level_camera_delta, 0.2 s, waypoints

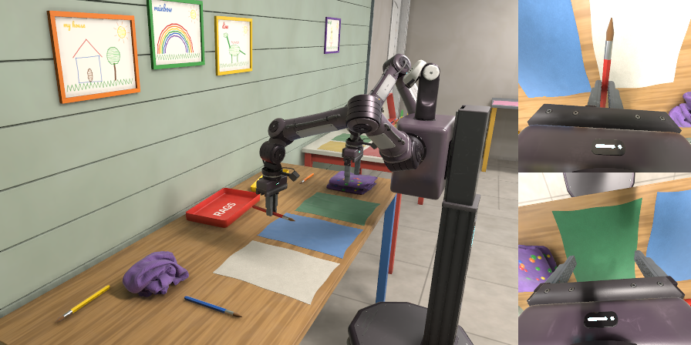R 388 546 1657, 0 100 0, -52 0 -86, 110. L 44 564 1321, 0 100 0, -66 0 -75, 12. Base. Camera 1486, 0 31 95, 100 0 0

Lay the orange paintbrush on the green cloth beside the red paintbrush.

R496499501500503500500 L500500501500500500497 B500500500
